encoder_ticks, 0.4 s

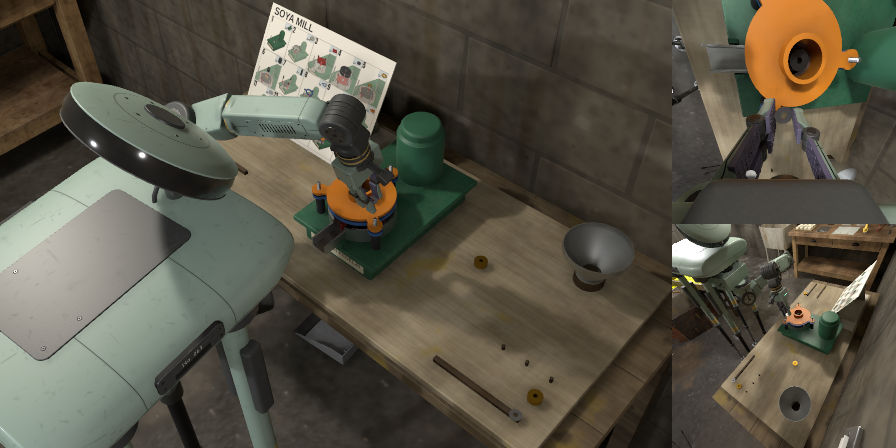R joints -62 105 54 132 68 99 21, 568 -52 218, 27 -4 -96, 96 -12 27, 22. Torso joints 589. Base. Camera -312 -705 1285, 53 45 -72, 61 -79 -5
1340,3246,2657,3545,2827,3177,2284,22,589,0,0,2048

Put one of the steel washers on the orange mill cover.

1141,3227,2650,3529,2810,3159,2492,21,589,0,0,2048
